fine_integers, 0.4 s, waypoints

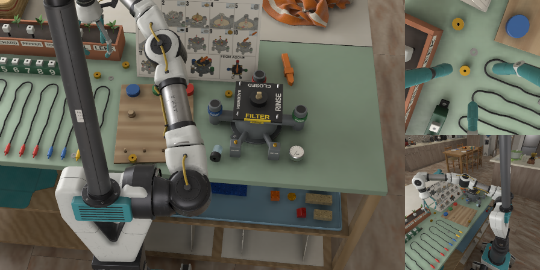R 687 143 147, -1 -1 -100, -99 16 1, 62, tips 0 -37 199, 33 19 200, -32 19 199. Base. Camera -533 -277 1411, 57 4 -82, 4 -100 -2
68688,14347,14701,20264,-23814,-63,6223,0,-3742,19921,3255,1899,19968,-3225,1901,19926,0,0,0

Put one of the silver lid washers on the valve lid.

68773,13672,14720,20277,-23852,-156,6166,0,-3677,19857,3253,1888,19974,-3278,1916,19932,37,-111,3
